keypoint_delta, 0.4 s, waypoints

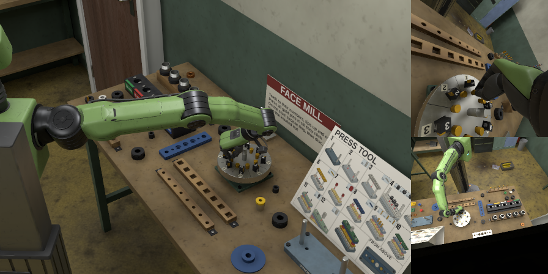R 79 1173 1373, 3 94 33, -100 0 9, 0, tips 14 41 123, 17 52 126, 6 44 69, -10 41 61. Base. Camera 2063, 0 62 78, 100 1 0

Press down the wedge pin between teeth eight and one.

R498505498510500501502501503t502505499i501495498m500500501r500500500
